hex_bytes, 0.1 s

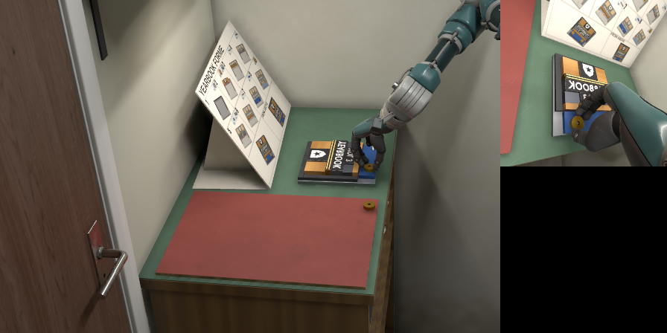R 188 1050 1678, 2 100 0, -74 1 67, 20, tips 16 28 125, 25 63 125, 6 64 125, -10 43 56, -22 42 50. Base. Camera 1096, -5 52 85, 100 9 0

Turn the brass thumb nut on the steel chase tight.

7FA7FF8007FE7EE593B558077E97FF80682F8008008148008017F180E800800800800800800
